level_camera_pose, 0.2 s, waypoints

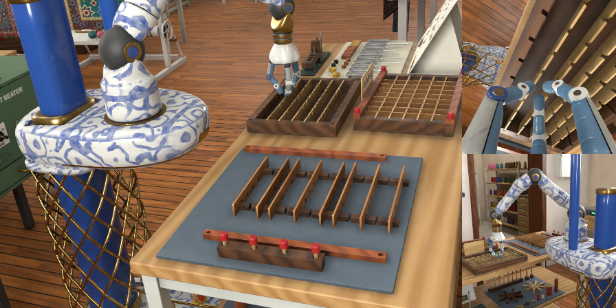R 94 605 1641, -3 100 2, 93 3 -38, 15, tips 0 -16 147, 13 8 146, -13 8 147. Base. Camera 671, -5 44 90, 99 12 0
R524651660497600502593503462015t500500500i500500500m500500500 B500500500

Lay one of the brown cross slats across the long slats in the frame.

R522646651497600502593504462015t500499500m500500499
